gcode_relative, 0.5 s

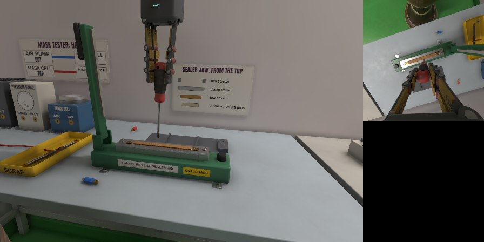R 478 -280 266, 2 3 -100, 47 88 4, 31. Base. Camera -34 -313 296, 96 -4 -29, -4 -100 3

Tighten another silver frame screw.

G91 G1 X13.7 Y56.3 Z-1.1 A-1.7 B-2.3 C59.9 S0.0
